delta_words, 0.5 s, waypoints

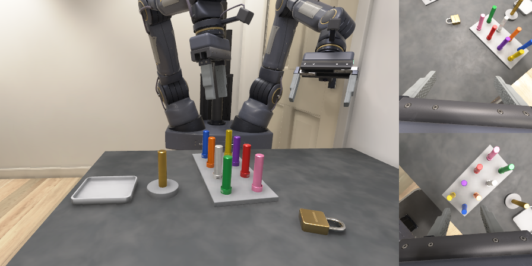R 41 50 542, 15 98 -9, -49 -1 -87, 56. L 289 60 568, -33 82 -48, -82 0 57, 110. Camera 226, 1 26 97, 100 -2 0

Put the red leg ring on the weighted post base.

R left 3 away 4 tipaway 0 open 54 L right 0 tipaway 0
